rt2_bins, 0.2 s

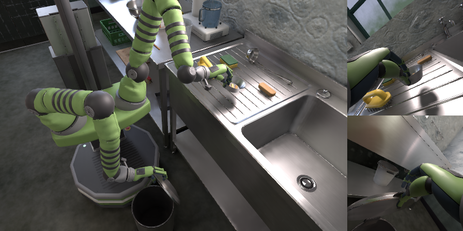R 484 122 590, 20 48 -86, 34 79 52, 44, tips 16 11 146, 23 70 144, 6 70 144. L 400 541 984, -2 56 -83, 2 -83 -56, 1, tips 14 -32 146, 23 -46 144, 7 -50 144. Camera 1004 -81 1654, -60 34 -73, 50 87 0

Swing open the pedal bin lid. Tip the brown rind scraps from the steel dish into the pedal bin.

0 125 153 133 113 134 129 161 128 128 128 128 128 128 128 128 128 132 108 139 131 128 116 255 128 128 128 128 128 128 128 128 128
